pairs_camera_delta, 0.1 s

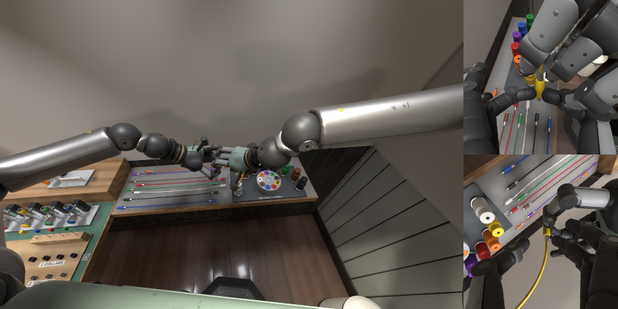R -13 39 562, -47 18 86, -80 -49 -34, 29, tips 0 -25 145, 23 41 147, 0 23 147, -23 41 147. L -45 47 596, 77 31 55, 16 75 -64, 5, tips 0 10 130, 23 -78 145, 0 -13 131, -23 -77 145. Base. Camera 1514, 0 -69 -72

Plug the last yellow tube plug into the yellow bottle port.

R: position x=-4 y=-2 z=+3 thumb thumb_x=+0 thumb_y=+0 thumb_z=+0 index index_x=+0 index_y=+0 index_z=+0 middle middle_x=+0 middle_y=+0 middle_z=+0 ring ring_x=+0 ring_y=+0 ring_z=+0 | L: position x=+0 y=+0 z=+0 grip=-5 thumb thumb_x=+0 thumb_y=-10 thumb_z=-7 index index_x=+0 index_y=+0 index_z=+0 middle middle_x=+0 middle_y=+13 middle_z=-7 ring ring_x=+0 ring_y=+0 ring_z=+0 | base forward=+0 left=+0 turn_left=+0.0
